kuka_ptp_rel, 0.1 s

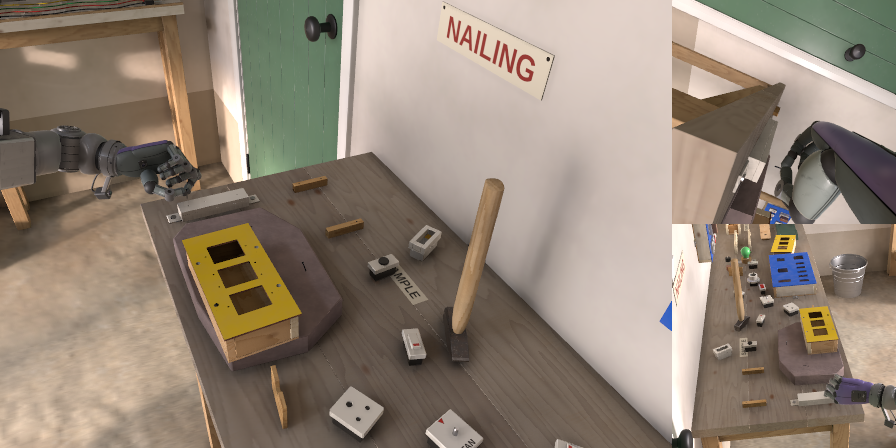R joints -41 69 176 -89 -74 36, 680 253 49, 31 -92 -26, 95 28 14, 0, tips 16 43 103, 20 52 102, 7 34 81, -9 30 73, -18 31 65. Torso joints 661. Base. Camera 543 -547 601, 37 69 -62, 89 -45 3

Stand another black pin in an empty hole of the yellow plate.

PTP_REL {A1 0.00, A2 -0.23, A3 1.1, A4 -0.07, A5 0.01, A6 0.24}
